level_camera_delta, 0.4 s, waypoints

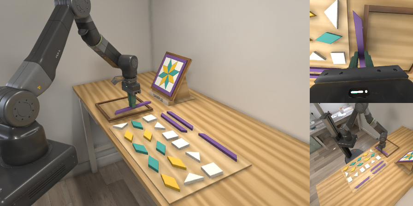R -137 511 1155, 0 100 -1, -60 1 80, 18. Base. Camera 584, -1 40 92, 100 4 0

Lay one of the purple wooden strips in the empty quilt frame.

R479517522501515501482 B500500500
